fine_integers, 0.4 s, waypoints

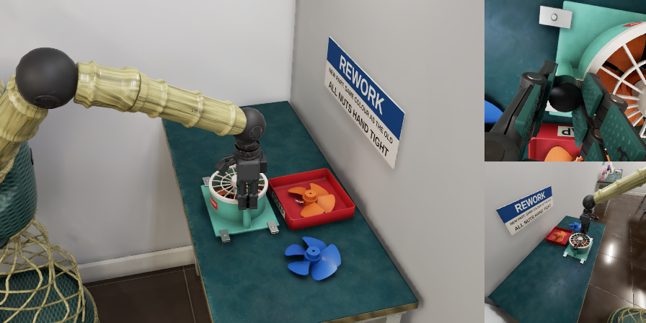R 732 -469 108, 0 0 -100, 26 97 0, 28. Camera 319 -1510 1025, 29 76 -58, 93 -36 0
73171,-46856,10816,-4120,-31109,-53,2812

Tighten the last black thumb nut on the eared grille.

73222,-46823,10867,-4546,-31046,-58,6029
